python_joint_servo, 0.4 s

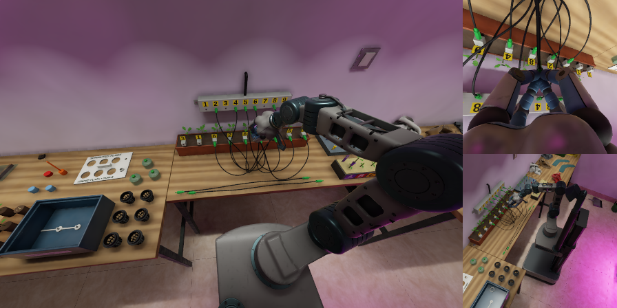R joints 77 -90 -7 118 -7 32 -48, 518 -28 255, 56 23 -79, 26 86 44, 0, tips 0 -13 159, 14 0 159, 0 6 157, -10 0 158. Torso joints 536. Base. Head -8 50. Camera 16 152 724, 64 -9 -77, -14 -99 0
arm.servo_j([1.340, -1.570, -0.123, 2.063, -0.115, 0.550, -0.835])
arm.gripper.move(0.000)
arm.move_thumb(0.000, -0.013, 0.159)
arm.move_index(0.014, 0.000, 0.159)
arm.move_middle(0.000, 0.006, 0.157)
arm.move_ring(-0.010, 0.000, 0.158)
torso.move(0.536)
base.move(0.000, 0.000, 0.000)
head.move(-0.141, 0.872)

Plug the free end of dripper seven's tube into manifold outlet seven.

arm.servo_j([1.267, -1.502, -0.097, 1.929, 0.125, 0.673, -0.729])
arm.move_thumb(0.000, 0.016, 0.141)
arm.move_index(-0.025, 0.000, 0.131)
arm.move_middle(0.000, -0.026, 0.131)
arm.move_ring(0.024, 0.000, 0.132)
